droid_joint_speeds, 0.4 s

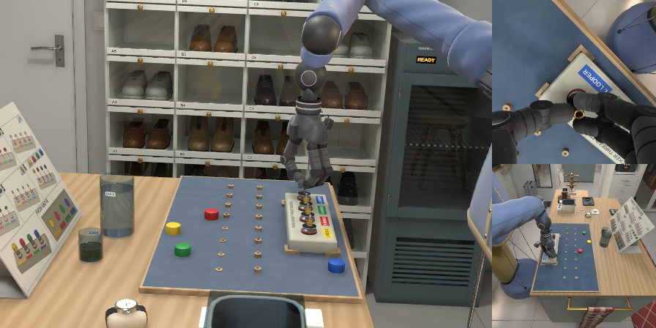R joints 122 50 -119 137 -73 11 41, 533 -257 77, 0 0 -100, -68 73 0, 0, tips 0 -12 158, 15 9 160, -15 10 160. Torso joints 637. Camera 563 1376 610, 6 -96 -29, -100 -8 4

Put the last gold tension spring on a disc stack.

[-0.05, -0.01, -0.04, 0.00, 0.04, -0.07, 0.00, 1.00, 0.000, 0.000, 0.000, 0.000, 0.000, 0.000, 0.000, 0.000, 0.000, 0.002]
